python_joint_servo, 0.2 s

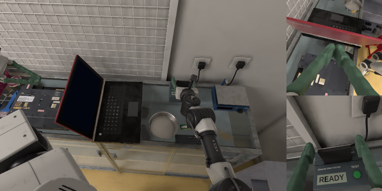R joints 101 -10 -90 52 -20 -19 -93, 767 260 1069, 62 63 -47, 71 -70 -1, 90. L joints 108 145 -67 117 -69 57 -133, 188 595 1243, 63 -47 -62, -61 -80 -1, 0. Torso joints 495. Camera 236 -55 1850, 34 42 -85, 76 -65 -1
right.servo_j([1.760, -0.177, -1.565, 0.902, -0.344, -0.335, -1.619])
right.gripper.move(0.090)
left.servo_j([1.885, 2.527, -1.167, 2.040, -1.208, 0.995, -2.325])
left.gripper.move(0.000)
torso.move(0.495)

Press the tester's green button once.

right.servo_j([1.760, -0.179, -1.564, 0.897, -0.347, -0.332, -1.618])
left.servo_j([1.885, 2.525, -1.169, 2.039, -1.208, 0.993, -2.325])
